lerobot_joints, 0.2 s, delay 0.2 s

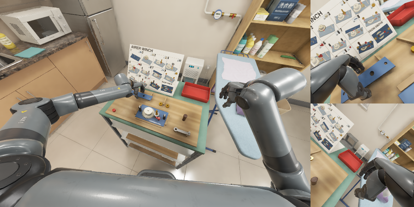R joints 4 42 2 143 30 -103 40, 460 -298 233, 0 1 -100, 99 -17 0, 38, tips 17 19 124, 26 74 125, 6 74 125, -13 40 67. L joints 50 55 -69 92 50 -39 40, 653 165 34, -2 -6 -100, -94 35 0, 58, tips 17 -9 124, 27 -84 125, 6 -84 124, -13 -40 67. Torso joints 726. Camera 125 6 613, 61 5 -79, 8 -100 0
{"right_j1.pos": 3.6, "right_j2.pos": 41.8, "right_j3.pos": 1.6, "right_j4.pos": 143.1, "right_j5.pos": 30.3, "right_j6.pos": -103.4, "right_j7.pos": 40.0, "right_grip.pos": 40, "right_thumb_x.pos": 17.2, "right_thumb_y.pos": 19.4, "right_thumb_z.pos": 123.7, "right_index_x.pos": 26.0, "right_index_y.pos": 74.1, "right_index_z.pos": 125.1, "right_middle_x.pos": 5.6, "right_middle_y.pos": 73.9, "right_middle_z.pos": 124.8, "right_ring_x.pos": -13.1, "right_ring_y.pos": 40.3, "right_ring_z.pos": 66.8, "left_j1.pos": 49.9, "left_j2.pos": 55.0, "left_j3.pos": -69.3, "left_j4.pos": 92.0, "left_j5.pos": 49.8, "left_j6.pos": -39.0, "left_j7.pos": 40.4, "left_grip.pos": 60, "left_thumb_x.pos": 16.5, "left_thumb_y.pos": -9.4, "left_thumb_z.pos": 123.5, "left_index_x.pos": 26.9, "left_index_y.pos": -84.1, "left_index_z.pos": 124.8, "left_middle_x.pos": 5.6, "left_middle_y.pos": -83.7, "left_middle_z.pos": 124.4, "left_ring_x.pos": -13.1, "left_ring_y.pos": -40.3, "left_ring_z.pos": 66.6, "t1.pos": 725.8}

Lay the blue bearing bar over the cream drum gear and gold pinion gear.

{"right_j1.pos": 3.6, "right_j2.pos": 41.8, "right_j3.pos": 1.5, "right_j4.pos": 143.1, "right_j5.pos": 30.3, "right_j6.pos": -103.4, "right_j7.pos": 40.0, "right_grip.pos": 40, "right_thumb_x.pos": 17.2, "right_thumb_y.pos": 19.3, "right_thumb_z.pos": 123.7, "right_index_x.pos": 25.8, "right_index_y.pos": 74.2, "right_index_z.pos": 125.1, "right_middle_x.pos": 5.6, "right_middle_y.pos": 73.9, "right_middle_z.pos": 124.7, "right_ring_x.pos": -13.2, "right_ring_y.pos": 40.6, "right_ring_z.pos": 66.8, "left_j1.pos": 49.4, "left_j2.pos": 54.3, "left_j3.pos": -69.5, "left_j4.pos": 91.1, "left_j5.pos": 49.0, "left_j6.pos": -38.4, "left_j7.pos": 40.5, "left_grip.pos": 61, "left_thumb_x.pos": 16.6, "left_thumb_y.pos": -9.2, "left_thumb_z.pos": 123.5, "left_index_x.pos": 27.0, "left_index_y.pos": -84.3, "left_index_z.pos": 124.8, "left_middle_x.pos": 5.6, "left_middle_y.pos": -83.7, "left_middle_z.pos": 124.4, "left_ring_x.pos": -13.1, "left_ring_y.pos": -40.3, "left_ring_z.pos": 66.7, "t1.pos": 725.8}
